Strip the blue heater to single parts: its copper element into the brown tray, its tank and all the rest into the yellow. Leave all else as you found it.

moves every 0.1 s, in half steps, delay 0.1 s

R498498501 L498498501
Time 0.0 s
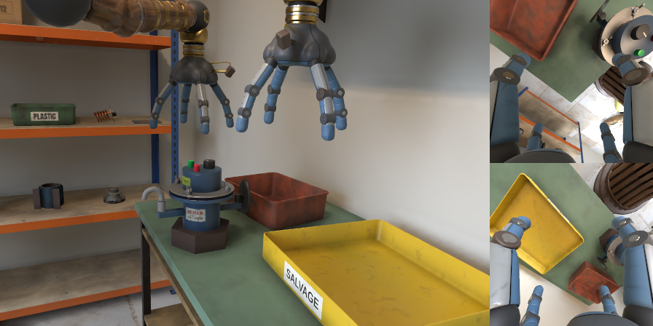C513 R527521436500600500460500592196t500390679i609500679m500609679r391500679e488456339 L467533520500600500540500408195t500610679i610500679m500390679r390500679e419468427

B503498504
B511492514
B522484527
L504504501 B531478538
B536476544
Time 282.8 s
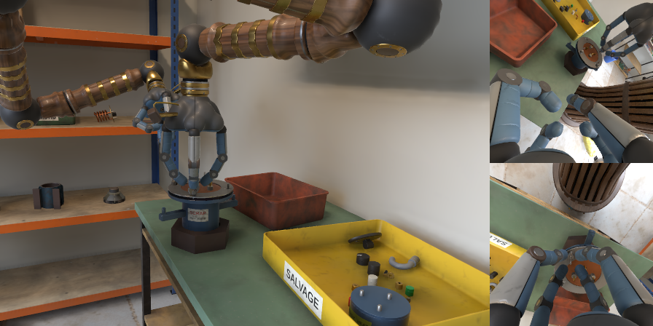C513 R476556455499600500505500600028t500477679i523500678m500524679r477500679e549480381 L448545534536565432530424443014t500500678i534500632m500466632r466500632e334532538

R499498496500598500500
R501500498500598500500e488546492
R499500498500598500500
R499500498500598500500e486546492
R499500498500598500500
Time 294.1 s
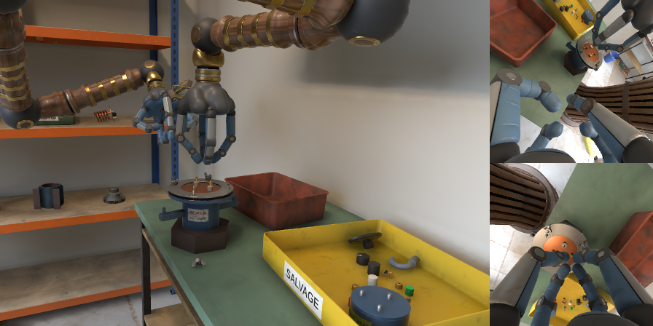C513 R481549481500600499599500510009t500484675i513500673m500513673r488500674e546474401 L448545534536565433530424443014t500500678i534500632m500466632r466500632e334532538

R509494534500546500500t500493504i510501506m500510506r490500506e491506523
R505496520500524500500i510501506r489500506e493504517
hold
Ri504500502
hold
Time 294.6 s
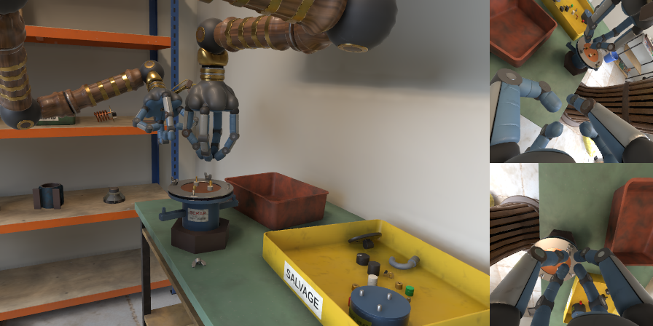C513 R482548488500600499598500481023t500479678i521500678m500521679r479500679e544475404 L448545534536565432530424443014t500500678i534500632m500466632r466500632e334532538

hold
hold
R494516498502494501500t500498500i502500500m500502500r498500500
R490532499502490501500
R490544497501492498500
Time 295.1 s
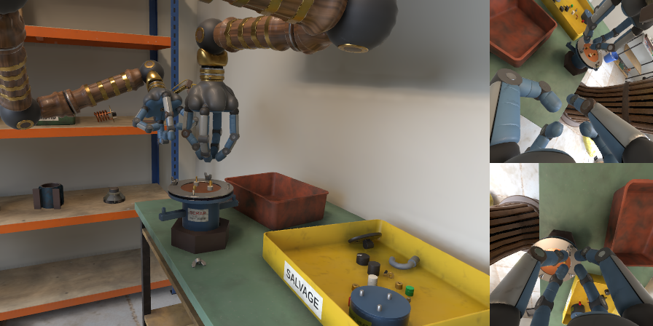C513 R481551488500600500599501484026t500477679i522500679m500522679r477500679e544478404 L448545534536565432530424443014t500500678i534500632m500466632r466500632e333532538

R494548498501494498500
R494540498e495518503
R497528497
R501512496
hold
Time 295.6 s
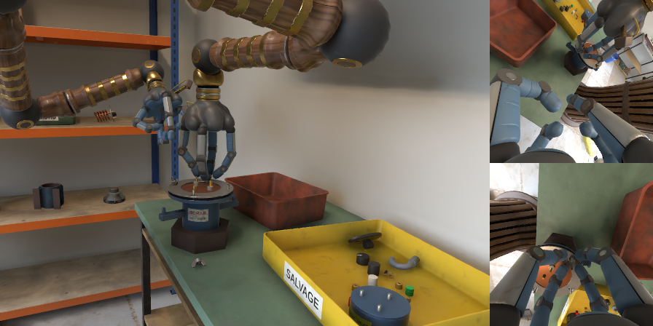C513 R480561488500600500599500488028t500476679i523500679m500523679r476500679e543482405 L448545534536565433530424443014t500500678i534500632m500466632r466500632e334532538

hold
hold
R493500502500498500500t500505500i495500500m500495500r505500500
R490500505
R491498504499498502500i495500500m500495500r505500500
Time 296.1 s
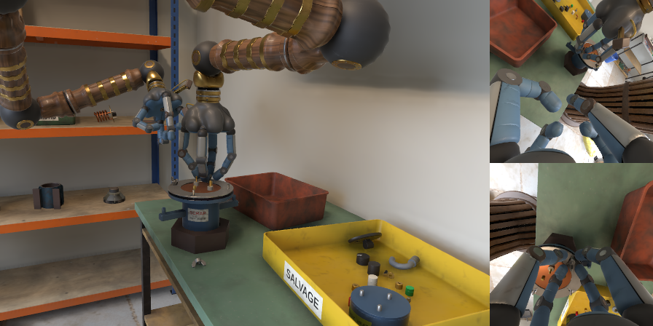C513 R480561488500600500599500489023t500479679i522500679m500521679r477500679e542482406 L448545534536565433530424443014t500500678i534500632m500466632r466500632e334532538

R496498501499498502500t500502500m500499500r503500499
R499500498500496500500t500508496i488500493m499487493r515500492
R499500498502494501500t500516490i476500484m499474483r527500482
R499500498502484501500t500521486i469500477m499467476r536500475
R499498498500470500500i473499481m499472480r528500480
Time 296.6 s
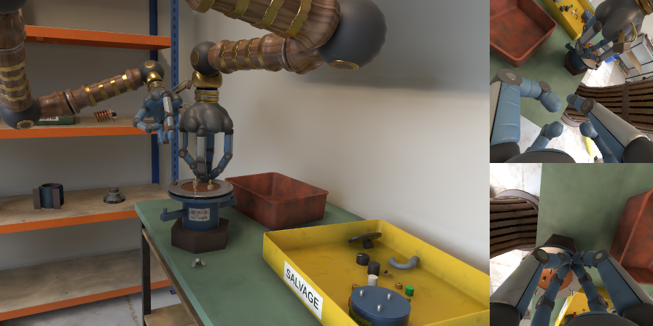C513 R479561489500600500600500493006t500487676i512501675m501512675r488499674e542482406 L448545534536565432530424443014t500500678i534500632m500466632r466500632e334532538

R497500497500456500500r520502486e502480507
R498500499502448501500r521503486
R498500499502444501500
R501500498502444501500i475498481r525503482
R501500498502444501500e501484504
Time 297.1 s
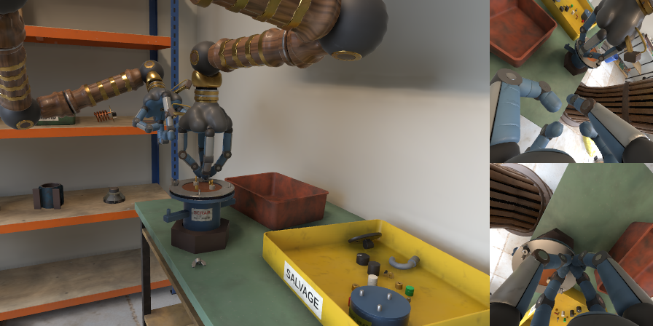C513 R479561489500600500593500537002t500488675i511503675m498509674r488495674e543478408 L448545534536565432530424443014t500500678i534500632m500466632r466500632e334532538

R501500498502442501500
R501500498500426500500t500516489e503478505
R501500498500410500500
R501500498502404501500e500474508
R501500498502402501500
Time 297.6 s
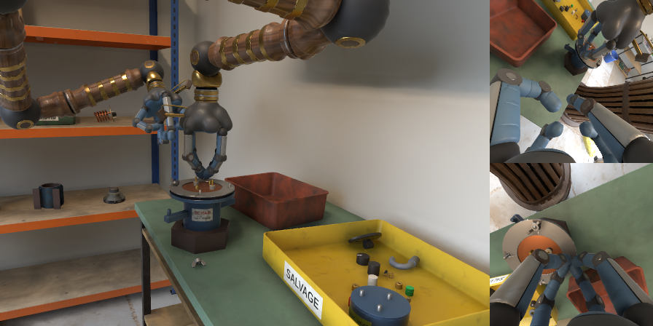C513 R479561489500600500548501588002t500488675i510503674m498509673r489495674e543471409 L448545534536565432530424443014t500500678i534500632m500466632r466500632e334532538

R502500499502402501500e500476506
R502500499500402500500
R502500499501402498500e500476508
R502500499502402499500t500493504i508497505m502510505r492505505
R501500498502402501500t500495502i505497503m502506503r495505503e498482506
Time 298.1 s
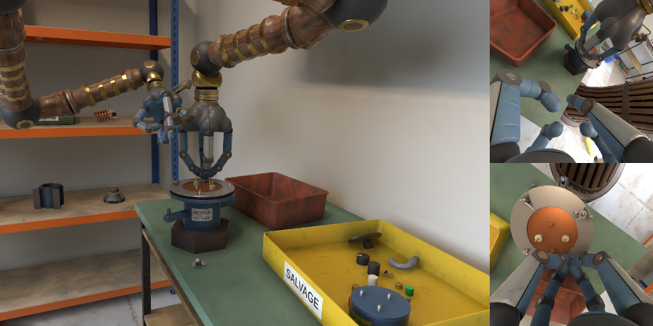C513 R479561489500600500459500591002t500488675i510503674m498509674r489495674e543465411 L448546534536565432530424443014t500500678i534500632m500466632r466500632e334532538

R501500496500402500500t500505497i491497495m502493496r508504496
R501502498500402500500t500511493i484498490m501485491r515503490e498484508
R501502498500402500500t500511494i483498490m501484491r517502490
R501500496502404501500t500507496m500485491e499482504
R501500496502406501500r514504491
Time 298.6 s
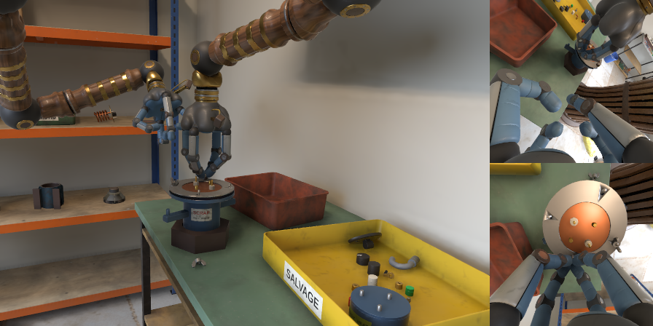C513 R479561489499600499402500522001t500491673i511502675m499511675r488496675e543460412 L448545534536565432530424443014t500500678i534500632m500466632r466500632e334532538

R502502499502408499500m501485490r515504490e498482506
R502502499502408499500t500505497i485498490m502484489r516504489
R501502498500408500500t500506497i484498490m502483489r518504489
R501502498500408500500t500506496i483498489m502482488r519504488e499488504
R501502498502408501500t500507496i482498488m502481487r519504487
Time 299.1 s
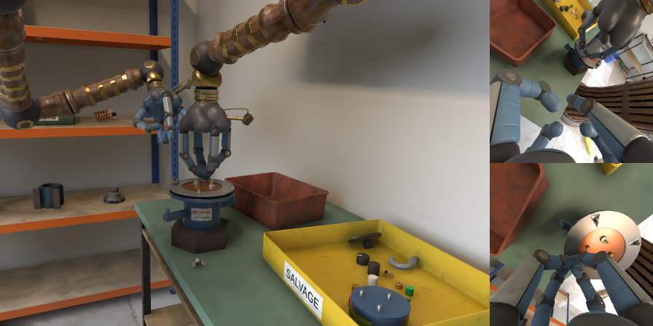C513 R479561489500600499421499438000t500491673i511502674m498511675r488496675e542456414 L448545534536565433530424443014t500500678i534500632m500466632r466500632e334532538

R501502498502406501500t500508495i481498487m502480487r521504486e499488502
R501500498502406501500i480498487m502479486r522504485
R501500498502408501500t500509494i479498485m502478485e496492505
R501500498500408500500i478497485m503477484r522505485
R499500498500426500500t500510493i477497484m503476483r523505483e499494502
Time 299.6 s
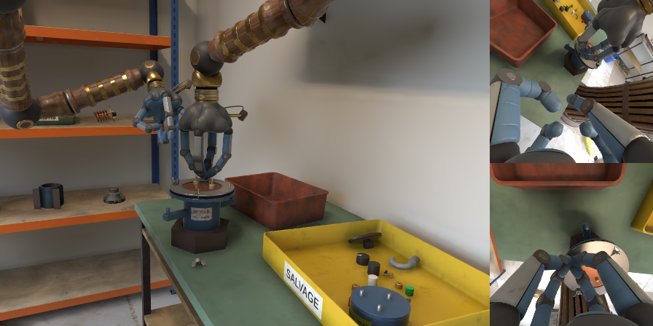C513 R479561489500600500498500400000t500492673i510503674m498511675r488496675e541452415 L448545534536565432530424443014t500500678i534500632m500466632r466500632e334532538

R499500498502462501500t500511492i476497483m503476482r525505482
hold
hold
Ri476497482m503475482r526504481
Rt500506496i486498491m502486491r515502491
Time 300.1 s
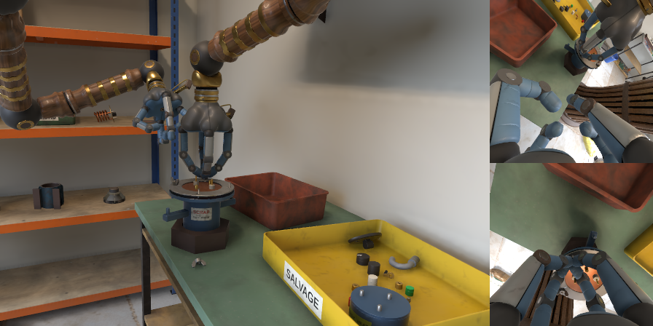C513 R479561489500600500524500403000t500492673i510503674m498510675r487496675e541451415 L448545534536565433530424443014t500500678i534500632m500466632r466500632e334532538

R498502499499504502500t500501499i499500499m500499499r502500499
R499502498499508502500t500499500i501500500m500501500r499500500
R499502498500508500500t500498500i502500500m500501500r498501500
R499496498500508500500t500497500i502500500m500501499r498501500
R499484498500514500500t500496500i503500500m500502499r498500499
R498476499500522500500t500496501i503499500m500502499
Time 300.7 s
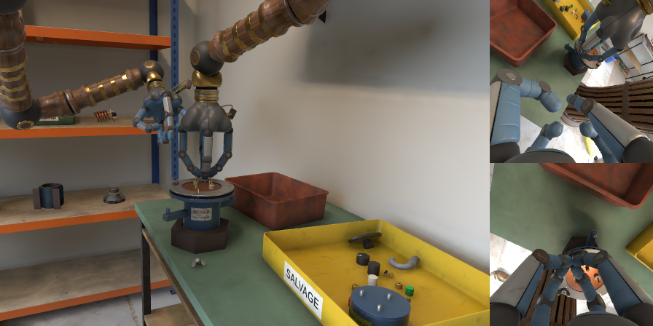C513 R479560489499600500518500402005t500490672i513503675m498514676r484496676e542451414 L448545534536565432530424443014t500500678i534500632m500466632r466500632e334532538

R498474499500530500500r499500500e501486498
R501482498500548500500t500497502i504499501m500504501r498501501e501490498
R501492496500572500500t500494504i505499503m501505503r496503502
R499498496500590500500t500493504i506498503m501506503r495503502e499508502
R499498498500596500500t500493504i506498503m501505503r495503502
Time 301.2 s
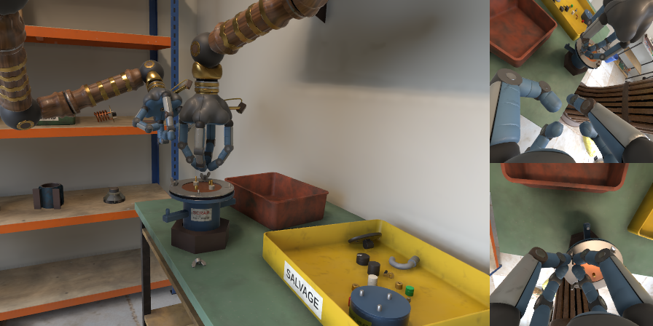C513 R479556489499600500470500404016t500483675i518502676m499519676r481497677e542450413 L448545534536565433530424443014t500500678i534500632m500466632r466500632e333532538

R499498498500596500500t500495502m501504502e499508502
R501500498498596499500r498501501
R501498498498596499500t500498501
R499500498501596498500i501500501e499508502
R499500496501596498500
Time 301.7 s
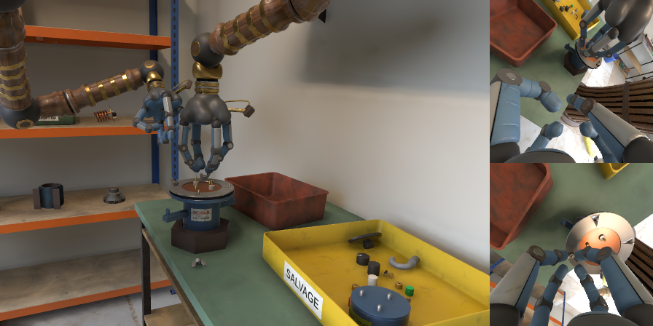C513 R479556489499600500406499466027t500477679i523500678m500523679r477500678e542452413 L448546534536565432530424443014t500500678i534500632m500466632r466500632e333532538

R499498496500596500500e501508498
R499498498500596500500
R501498498500594500500
R501498498500594500500e500516500
R499500496500596500500e499512502
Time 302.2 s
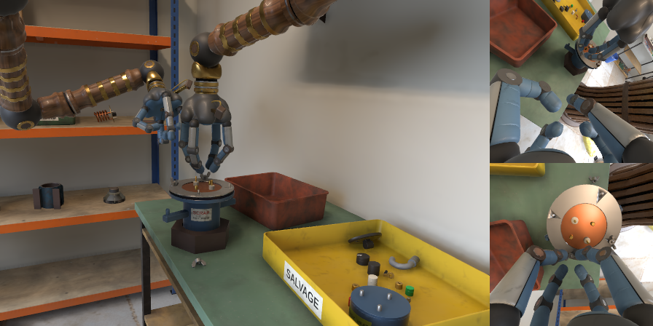C513 R479556489500600500415500553028t500476679i524500679m500523679r477500678e543456412 L448545534536565433530424443014t500500678i534500632m500466632r466500632e334532538

R499500498500596500500
R499500498500596500500e500514500
R499500498500596500500
R501498498500596500500e501514498
R501498496500596500500
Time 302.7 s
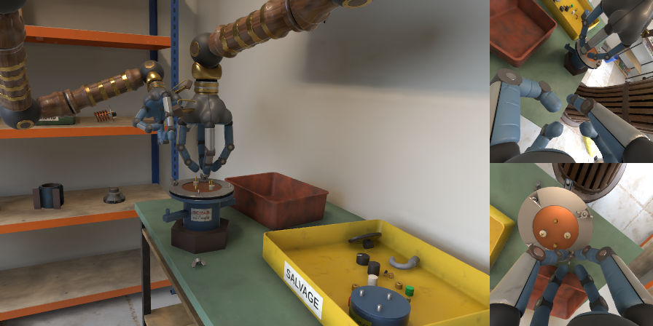C513 R479556489500600500491500600028t500476679i524500679m500523679r477500678e543459411 L448545534536565433530424443014t500500678i534500632m500466632r466500632e333532538

R499498496500594500500e501512498
R499498498500594500500
R499498498500596500500e501518496
R499500496500596500500
R499500496500596500500e501514496
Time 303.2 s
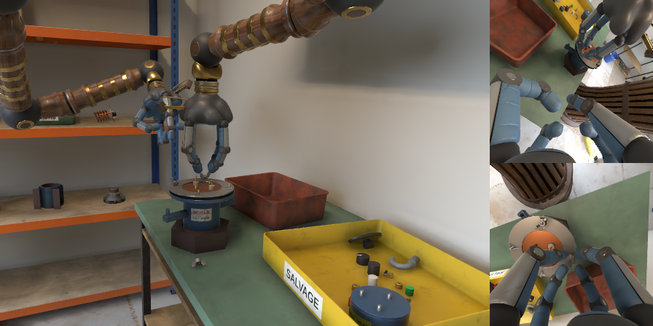C513 R479556489500600500573500568028t500476679i524500679m500523679r477500678e543463410 L448545534536565432530424443014t500500678i534500632m500466632r466500632e334532538

R501500498500596500500
R501500498500584500500
R499512498500552500500
R499520496500522500500e497512503
R499522496
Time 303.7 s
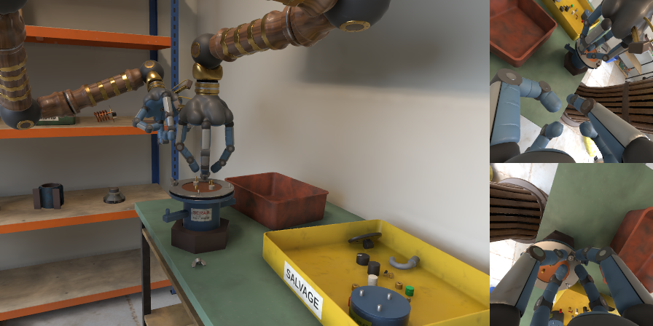C513 R479558489499600500600501506028t500476679i524500679m500523679r477500678e543468409 L448545534536565433530424443014t500500678i534500632m500466632r466500632e333532538

R499518498
hold
hold
hold
R501500496501498498500t500504500i496500500m500497500r503500501
R502498494501496498500t500505500i495500500m500495500r504500501
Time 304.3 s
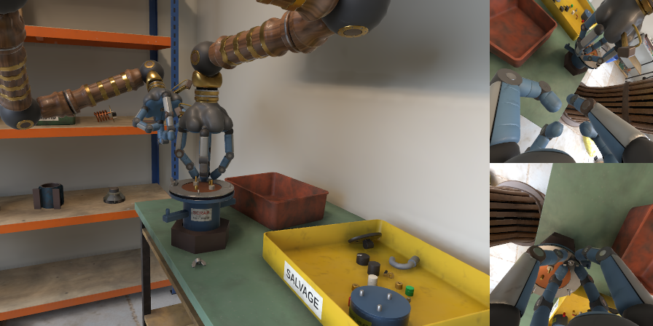C513 R479561489499600500600501505027t500476679i524500679m500523679r477500678e543469410 L448545534536565433530424443014t500500678i534500632m500466632r466500632e333532538

Rt500505500i494500500r505500500
R501498496500494500500t500505500i495500500m500495500r506500500
R499498498500482500500t500503499i495500498m500496498r505500498
R499498498501464498500t500505497i492500495m500493496r509501495
R501500498501438498500t500505496i492500495m500492495r510501494e501484504
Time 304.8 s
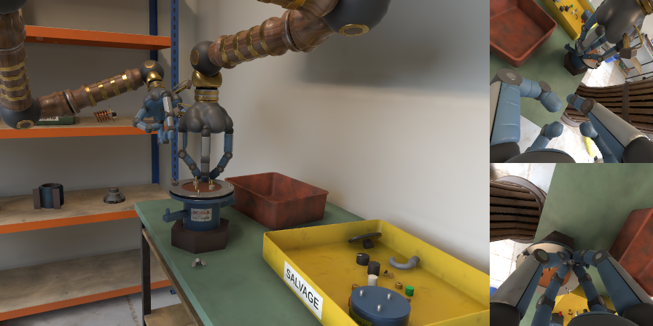C513 R479561488500600500599500516015t500483679i516500679m499517678r481499680e543468410 L448545534536565433530424443014t500500678i534500632m500466632r466500632e334532538

R501500498500418500500t500505497r511502494
R501498498500408500500t500506497i492500496m501491496r508500496e501478504
R501498498500406500500i491501496m502491496r508500496
R501498498500406500500t500507497i490501495m502490495r510500495e498480508
R499498498499406502500t500508496i489502494m502490494r510500494
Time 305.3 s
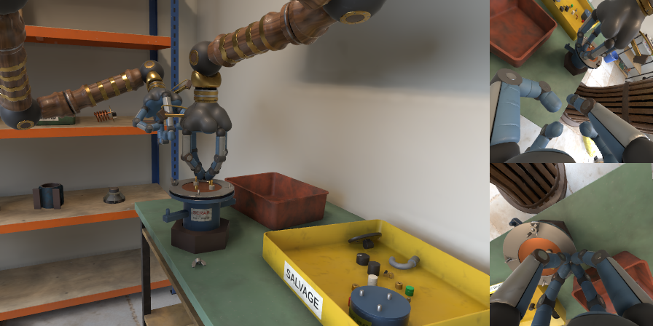C513 R479561489501600500557499582010t500485677i514499677m499514677r486499677e543462411 L448545534536565432530424443014t500500678i534500632m500466632r466500632e334532538

R499500498500406500500e498484506
R501500496500406500500
R501500498500406500500e495482511
R501500498500406500500r510499495
R501498498500406500500e496484507
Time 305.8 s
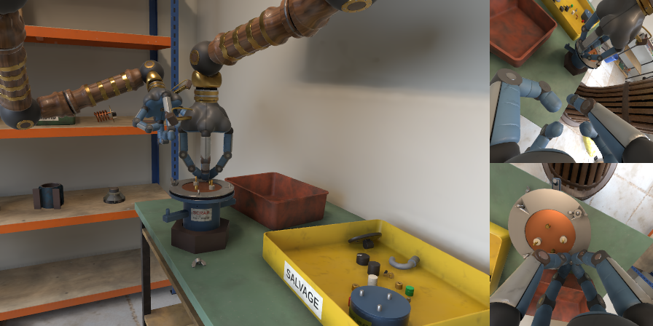C513 R479561489500600500471500596009t500486677i513500677m499514677r486500676e542458413 L448545534536565432530424443014t500500678i534500632m500466632r466500632e334532538

R501500498500408500500
R499500498500406500500e495488509
R499500496500406500500
R501500498501406498500e495486509
R501500498501406498500
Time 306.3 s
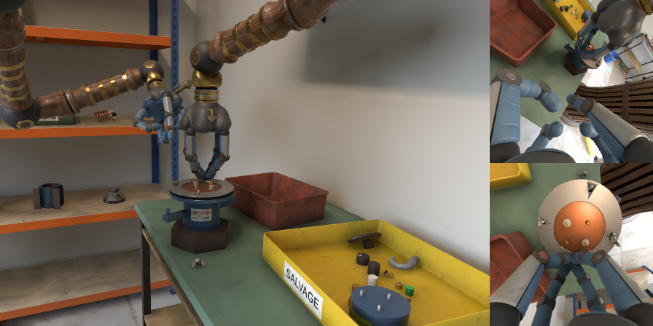C513 R479561489500600500408500538009t500486677i513500677m499514677r486499677e542453414 L448545534536565432530424443014t500500678i534500632m500466632r466500632e334532538

R499500498500406500500e496492507
R499500498500406500500
R501500498500406500500e496490507
R501500498500406500500i490502494m503490494r510498494
R499500498500406500500e496488507
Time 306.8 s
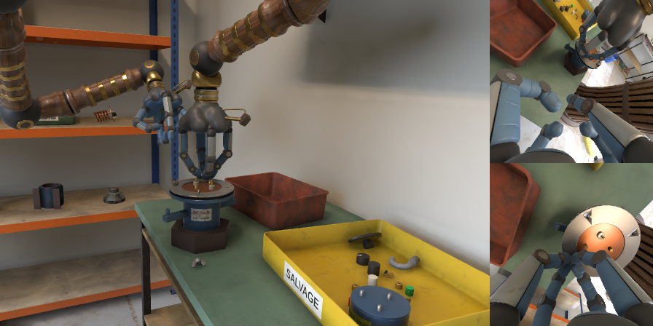C513 R479561489500600500413500451009t500486677i513500677m499514677r486500677e541450415 L448545534536565432530424443014t500500678i534500632m500466632r466500632e334531538

R499500496500406500500
R499500496500406500500e496492505
R501500498500408500500
R501500498500406500500e496494505
R499500496502406501500
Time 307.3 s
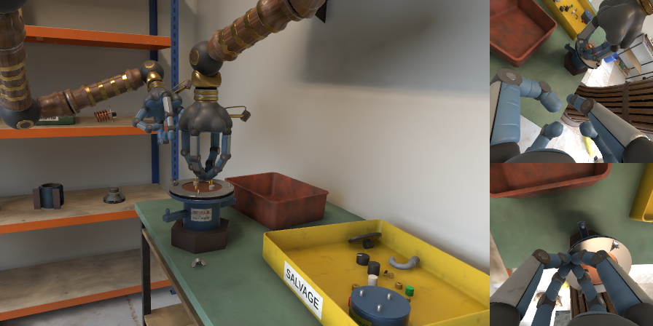C513 R479561489501600500483500402009t500486677i513500677m499514677r487500677e540447417 L448545534536565433530424443014t500500678i534500632m500466632r466500632e334532538

R499500496502432501500e497496503
R501500498500470500500
hold
hold
R499500498499504502500t500505497i493502496m502493496r507498496
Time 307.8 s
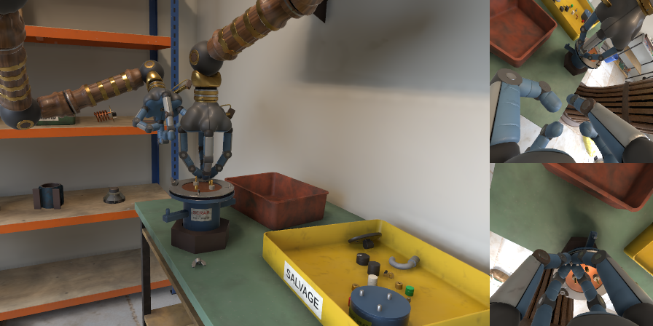C513 R479561489501600500523500403009t500486677i513500677m499514676r487500677e540446417 L448545534536565432530424443014t500500678i534500632m500466632r466500632e334532538

R499500498499506502500t500501499i498501499m501498499r502499499
Rt500499500i501500500m500501500r499500500
R499496498500506500500t500499500i501500500m500501500r499500500
R499488498500512500500t500498500i502500500m500502500r498500500
R499478498502518501500t500497500i502500500m500502500r498499500
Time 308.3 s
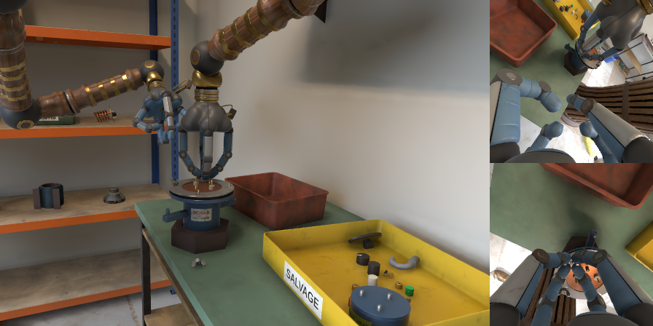C513 R479560489500600499518500402012t500484678i515500677m499516677r485500677e540446416 L448545534536565432530424443014t500500678i534500632m500466632r466500632e334532538

R499474496502526501500t500494500i506500500m500505500r495499500
R501478496500536500500t500494501i506500501m500506501r494500501
R501488498500560500500i506500501r494500501e497494503
R498496499500582500500m501504501e496500507
R499498498500592500500t500499501i502500501m501502501r498500501
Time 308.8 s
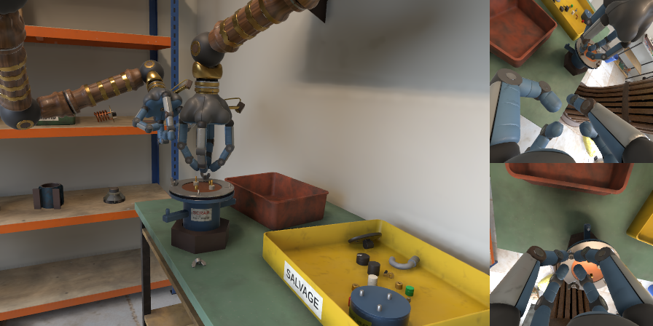C513 R479556489500600500478500403025t500478678i522500678m499521678r478500678e541444415 L448545534536565433530424443014t500500678i534500632m500466632r466500632e334532538

R499500496500594500500m501502501e499508502
R501500496500594500500t500499500m500501501
R499498498500594500500e499506502
R499498498500594500500
R499498498498592499500e499506504
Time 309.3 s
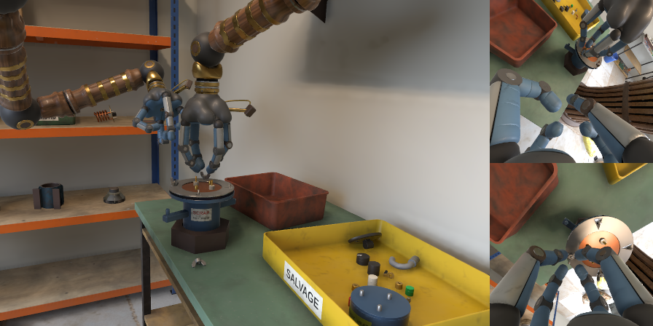C513 R479556489500600500410500456028t500476679i523500679m500524679r477500679e541446414 L448545534536565433530424443014t500500678i534500632m500466632r466500632e334532538

R499500498498592499500
R499500498500594500500e499506502
R501498498500594500500
R501498496500594500500e500504500
R499500496500594500500
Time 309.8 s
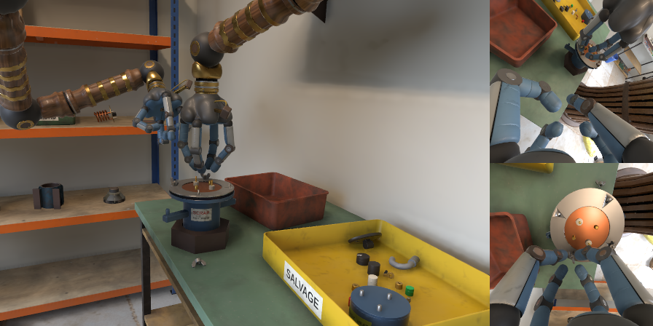C513 R479556489500600500410500543028t500476679i523500679m500524679r477500679e541447414 L448545534536565432530424443014t500500678i534500632m500466632r466500632e334532538

R499500498500592500500
R499498498500592500500e502510499
R501498498500594500500
R501498498500594500500e500506500
R499500496500594500500i501500500
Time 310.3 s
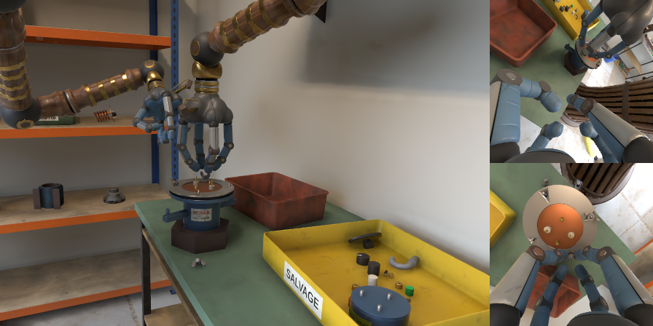C513 R479556489500600500476500597028t500476679i523500679m500524679r477500679e542449414 L448545534536565432530424443014t500500678i534500632m500466632r466500632e334532538

R499498496500594500500e500508500
R499498498500594500500
R499498498500592500500e499512502
R499500496500592500500
R501500496500594500500e500508500
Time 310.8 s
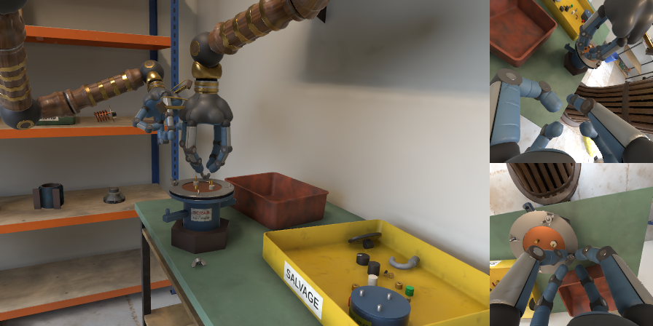C513 R479556489500600500561500579028t500476679i524500679m500524679r477500679e542452413 L448545534536565432530424443014t500500678i534500632m500466632r466500632e334532538

R501500496500594500500
R501498498501592498500e499508502
R499506498500564500500
R499518498500530500500
R499524496
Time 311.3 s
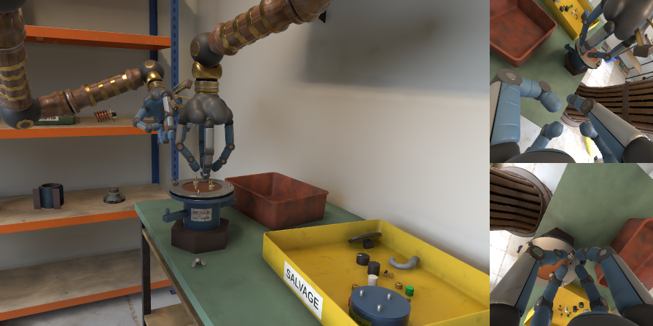C513 R479557489500600500598500518028t500476679i524500679m500524679r477500679e542454413 L448545534536565432530424443014t500500678i534500632m500466632r466500632e334532538

R499520498502502501500
R499512498
hold
hold
hold
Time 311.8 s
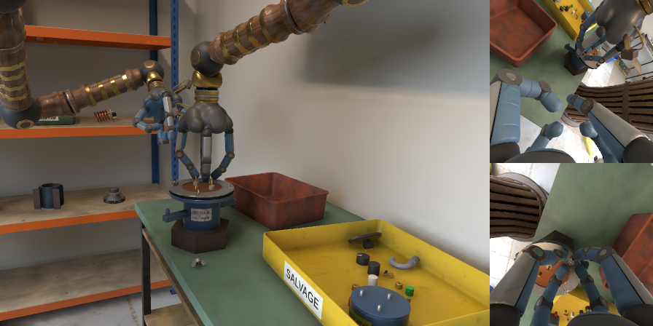C513 R479561489500600500599500515028t500476679i524500679m500524679r477500679e542457413 L448545534536565433530424443014t500500678i534500632m500466632r466500632e333532538

hold
R501498498501498498500t500504500i496500500m500496500r504500500
R501496498501496498500m500495500r505500500
Rt500504500i495500500m500495500r505500500
R501498498500494500500t500504500i495500500m500495500r505500500
R501498496500482500500t500502500i498500500m500498500r501500500
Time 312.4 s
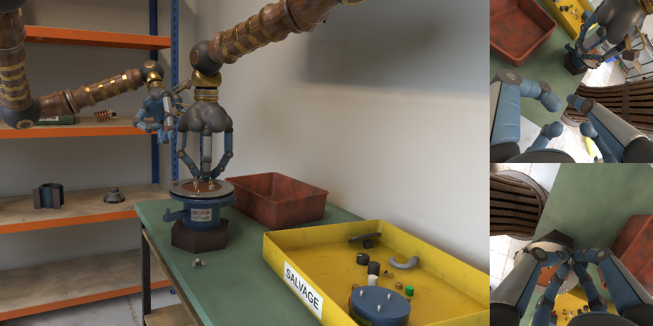C513 R479561489500600500598500519018t500481679i519500679m500519679r482500679e542456413 L448545534536565432530424443014t500500678i534500632m500466632r466500632e333532538

R499498496500464500500t500503498i495500497m500494497r505500497e496490507
R499498498500438500500t500506497i490500495m500490495r511500495
R499498498500416500500t500509495i486500492m500485492r515501492e496490507
R499500498500406500500
R499498498500404500500e496488507
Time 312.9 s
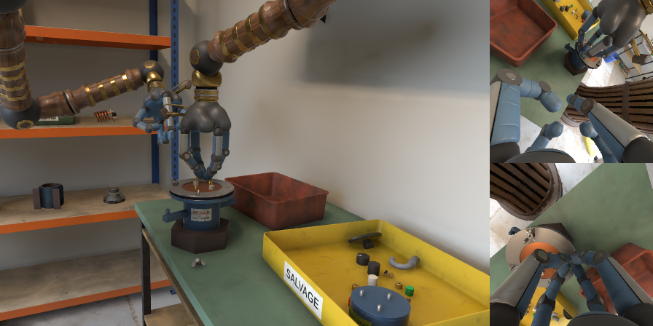C513 R479561489500600500569500573007t500486676i514501676m501512676r486499677e542454414 L448546534536565432530424443014t500500678i534500632m500466632r466500632e334532538

R499498498500404500500i491499495m499491494
R499500498500404500500e496492507
R499500498500404500500m499491495
R501500498500404500500e496488507
R501500496500404500500
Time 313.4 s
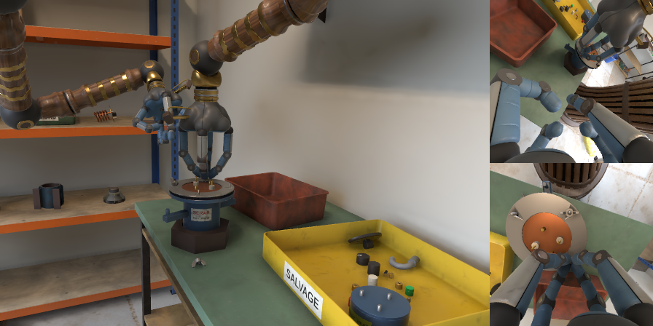C513 R479561489500600500484500599006t500486676i513501676m501512676r486498677e541450415 L448545534536565432530424443014t500500678i534500632m500466632r466500632e334532538

R501500496498404499500e496492507
R501500496498404499500
R501500498500404500500e496494505
R501500496500404500500
R501500496500404500500e496492507
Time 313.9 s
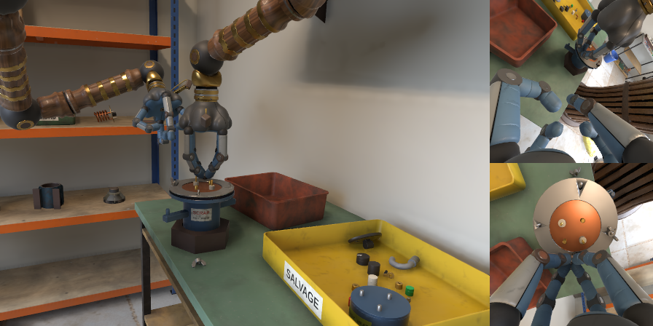C513 R479561489500600500412500548006t500487676i514501676m501512676r487498677e540448416 L448545534536565432530424443014t500500678i534500632m500466632r466500632e334532538

R501500496500404500500i491497495m498491495r511503493
R501500496500404500500e496492505
R501500496500404500500
R501500498500404500500e496494505
R501500498500404500500
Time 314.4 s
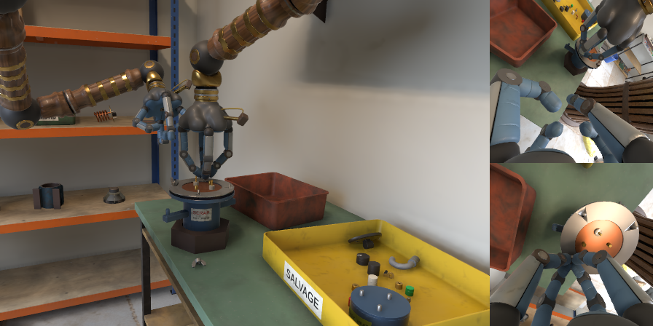C513 R479561489500600499409500460006t500487676i514501676m501512676r487498677e540445417 L448545534536565433530424443014t500500678i534500632m500466632r466500632e334532538

R501500498502404501500m497491495e497492503
R501500498502404501500
R501500498501402498500e499500504
R501500498500402500500e496500507
R501500498500404500500
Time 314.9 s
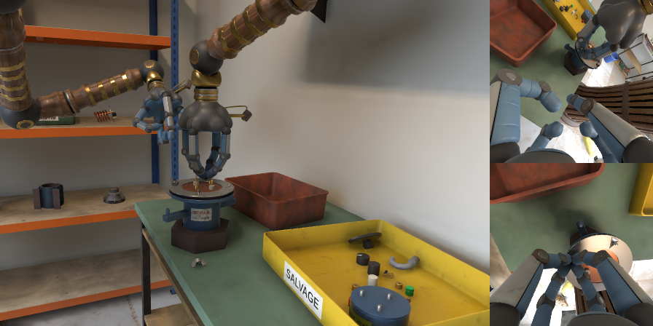C513 R479561489500600499477500403006t500487676i513501676m500512676r487498677e539444418 L448545534536565433530424443014t500500678i534500632m500466632r466500632e334532538

R501500498502408501500e497496503
R501500498502436501500
Rt500504498i491496495r511504494
R501500498500496500500
hold
